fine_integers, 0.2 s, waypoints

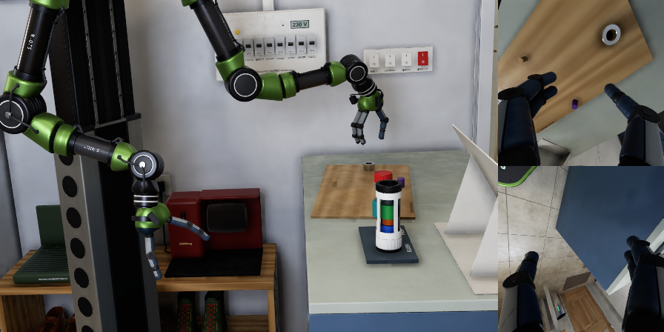R 296 -145 878, 47 28 -83, 42 76 50, 126, tips 0 -75 146, 12 74 147, -12 74 147. L 447 629 1023, 1 0 -100, 37 93 0, 71, tips 0 45 146, 12 -44 146, -12 -43 146. Base. Camera 1343 -1286 1500, -57 78 -26, 82 57 -5
29618,-14461,87804,7700,25714,5979,12610,0,-7488,14558,1152,7368,14672,-1151,7368,14672,44657,62857,102337,5911,30791,-56,7117,0,4468,14578,1151,-4377,14645,-1152,-4341,14639,0,0,0

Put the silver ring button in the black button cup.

29617,-14474,87800,7700,25711,5977,12610,0,-7483,14560,1152,7361,14675,-1151,7361,14675,41237,68940,100023,5893,30795,58,7152,0,4462,14583,1151,-4367,14646,-1151,-4394,14640,-5,-4,1
